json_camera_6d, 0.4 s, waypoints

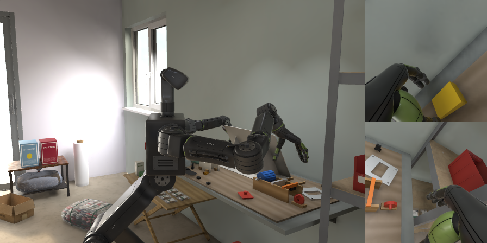R 440 155 1284, 0 99 14, 100 0 2, 96, tips 15 -12 123, 21 106 124, 4 106 125, -13 107 122, -28 104 102. L 363 179 2186, -9 95 30, -88 6 -46, 63, tips 15 -7 124, 24 -86 125, 6 -86 125, -10 -41 66, -21 -39 59. Base. Camera 571, 0 -99 -14
{"right": {"position": [0.440, 0.155, 1.284], "rotation": [-0.023, -0.137, 0.990, 1.000, -0.001, 0.023], "gripper": 0.096, "thumb": [0.015, -0.012, 0.123], "index": [0.021, 0.106, 0.124], "middle": [0.004, 0.106, 0.125], "ring": [-0.013, 0.107, 0.122], "little": [-0.028, 0.104, 0.102]}, "left": {"position": [0.363, 0.179, 2.186], "rotation": [0.457, 0.306, -0.835, -0.885, 0.061, -0.462], "gripper": 0.063, "thumb": [0.015, -0.007, 0.124], "index": [0.024, -0.086, 0.125], "middle": [0.006, -0.086, 0.125], "ring": [-0.010, -0.041, 0.066], "little": [-0.021, -0.039, 0.059]}, "base": [0.000, 0.000, 0.000]}

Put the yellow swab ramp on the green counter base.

{"right": {"position": [0.440, 0.155, 1.283], "rotation": [-0.023, -0.137, 0.990, 1.000, -0.002, 0.023], "gripper": 0.096, "thumb": [0.015, -0.012, 0.123], "index": [0.021, 0.106, 0.124], "middle": [0.004, 0.106, 0.125], "ring": [-0.013, 0.107, 0.122], "little": [-0.028, 0.104, 0.102]}, "left": {"position": [0.372, 0.230, 2.180], "rotation": [0.459, 0.297, -0.837, -0.884, 0.061, -0.463], "gripper": 0.064, "thumb": [0.015, -0.007, 0.124], "index": [0.024, -0.086, 0.125], "middle": [0.006, -0.086, 0.125], "ring": [-0.010, -0.041, 0.066], "little": [-0.022, -0.039, 0.058]}, "base": [0.000, 0.000, 0.000]}
